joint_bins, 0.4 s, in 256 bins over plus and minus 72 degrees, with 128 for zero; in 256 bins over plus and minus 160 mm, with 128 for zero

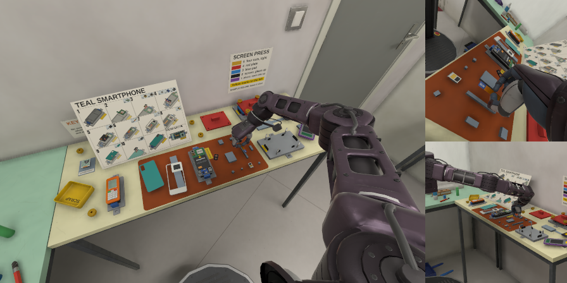R joints 75 51 -97 58 131 -69 -98, 511 -286 38, 0 0 -100, -1 100 0, 0, tips 15 27 91, 16 43 91, 5 37 57, -8 35 51, -17 34 46. Torso joints 614. Base. Head -20 49. Camera 124 -31 581, 62 -23 -75, -34 -94 0

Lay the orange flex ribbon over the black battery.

132 123 123 155 119 148 155 1 128 128 128 128 128 128 128 128 128 128 128 128 128 128 128 129 128 128 128 128 128
